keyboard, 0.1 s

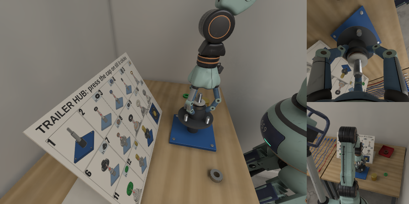R 157 297 408, 0 100 -2, 19 -2 -98, 47, tips 0 -32 145, 25 16 145, -28 18 146. Base. Camera 418, 0 56 83, 100 -1 0

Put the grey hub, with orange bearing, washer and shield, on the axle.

> x10 thumb 0 -12 3 index 14 8 5 middle -15 9 5
